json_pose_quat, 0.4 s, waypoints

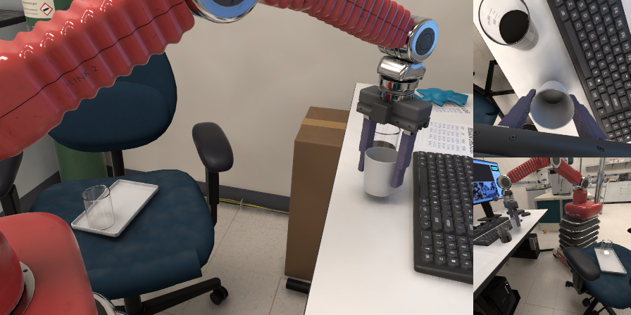R 760 46 808, -1 0 -100, 18 -98 -1, 70. Camera 147 -493 1247, 41 78 -47, 89 -46 1
{"arm": {"position": [0.760, 0.046, 0.808], "rotation": [0.002, -0.996, -0.089, 0.003], "gripper": 0.070}}

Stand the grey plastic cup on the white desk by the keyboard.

{"arm": {"position": [0.761, 0.045, 0.791], "rotation": [0.001, -0.996, -0.089, 0.000], "gripper": 0.067}}
